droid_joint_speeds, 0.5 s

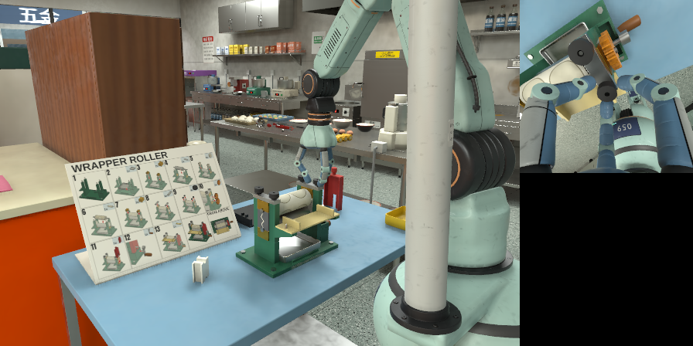R joints 12 13 121 2 42 134, 386 -85 200, -1 0 -100, -84 -54 0, 31, tips 0 -23 146, 21 12 146, -20 12 147. Torso joints 310. Base. Camera -285 672 501, 74 -61 -27, -64 -77 0

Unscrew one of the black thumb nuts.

[0.00, 0.00, 0.00, 0.00, 0.01, 1.06, 0.96, 0.000, 0.008, 0.001, -0.008, -0.005, -0.001, 0.008, -0.005, 0.000, 0.000, 0.000, 0.000, 0.000]
